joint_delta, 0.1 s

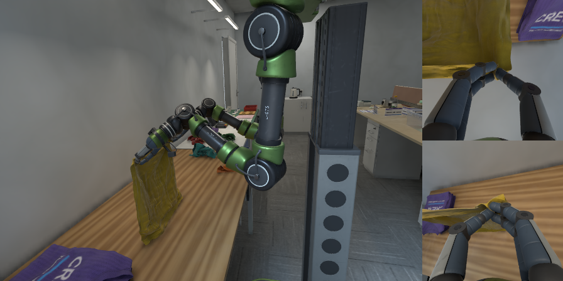R joints 8 -6 124 60 -80 74, 557 -150 1124, 73 22 -65, 9 -97 -23, 0, tips 0 -6 144, 12 3 146, -12 3 146. L joints -24 -2 123 -57 -88 -73, 559 154 1124, 73 0 -69, 10 99 11, 0, tips 0 12 144, 12 -2 146, -12 -2 146. Torso joints 759. Base. Camera 86 885 1411, 25 -93 -27, -97 -24 -6

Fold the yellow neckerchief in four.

R488533422488529485500t500522487i500483491m500483491 L523535421521523518501t500479490i500515492m500516491 B500500500
